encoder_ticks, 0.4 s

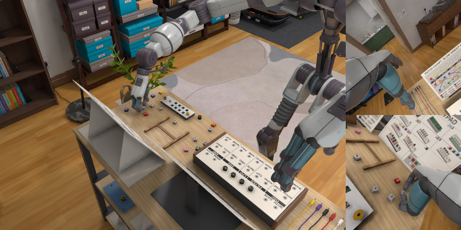R joints 59 55 -59 82 77 -43 -16, 751 -374 7, 0 0 -100, 84 55 0, 8, tips 24 38 133, 26 78 135, 9 54 92. L joints 99 64 -59 88 73 -80 20, 771 487 483, 0 0 -100, -100 0 0, 119, tips 22 14 152, 30 -130 154, 6 -130 154. Torso joints 533. Base. Camera 1186 669 936, -38 -65 -66, -86 52 -1
2720,2677,1382,2984,2923,1557,1866,8,24,38,133,26,78,135,9,54,92,3172,2776,1371,3048,2877,1132,2280,119,22,14,152,30,-130,154,6,-130,154,533,0,0,2048

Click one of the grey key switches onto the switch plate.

2720,2677,1382,2984,2922,1558,1867,1,24,42,133,26,73,135,9,55,92,3172,2776,1371,3048,2877,1132,2280,119,22,14,152,30,-130,154,6,-130,154,533,0,0,2048
